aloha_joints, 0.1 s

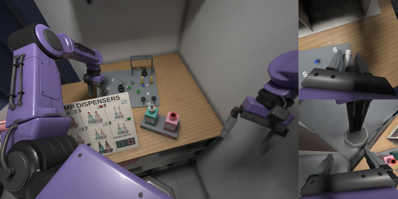R joints 162 -4 14 109 35 -97 42, 363 -146 311, -48 0 -88, 0 100 0, 94. L joints 121 42 -6 73 -5 -83 16, 396 534 83, -45 -9 -89, -21 98 1, 42. Torso joints 773. Base. Head 28 54. Camera 116 34 700, 52 27 -81, 46 -89 0
[2.119, 0.741, -0.100, 1.269, -0.080, -1.452, 0.284, 0.45, 2.824, -0.066, 0.246, 1.899, 0.619, -1.685, 0.725, 1.00, 0.773, 0.000, 0.000, 0.000, 0.482, 0.942]

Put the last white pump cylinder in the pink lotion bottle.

[2.544, 0.816, -0.366, 1.717, -0.457, -0.864, 0.209, 0.45, 2.823, -0.066, 0.247, 1.897, 0.619, -1.685, 0.725, 1.00, 0.773, 0.000, 0.000, 0.000, 0.482, 0.941]
